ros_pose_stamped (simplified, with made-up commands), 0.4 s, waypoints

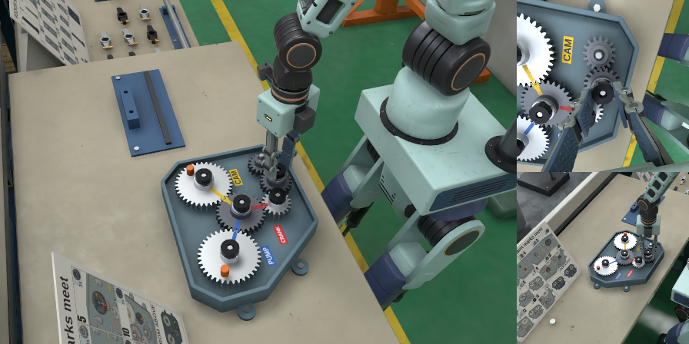R 298 -32 101, 0 -1 -100, -91 -42 0, 32. Base. Camera 605 551 828, -27 -60 -75, -94 34 7
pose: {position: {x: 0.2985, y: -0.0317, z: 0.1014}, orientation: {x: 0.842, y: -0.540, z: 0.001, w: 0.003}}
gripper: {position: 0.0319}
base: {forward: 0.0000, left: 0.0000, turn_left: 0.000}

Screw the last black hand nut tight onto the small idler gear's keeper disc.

pose: {position: {x: 0.2991, y: -0.0315, z: 0.1012}, orientation: {x: 0.841, y: -0.540, z: 0.001, w: 0.000}}
gripper: {position: 0.0182}
base: {forward: 0.0002, left: -0.0002, turn_left: 0.000}
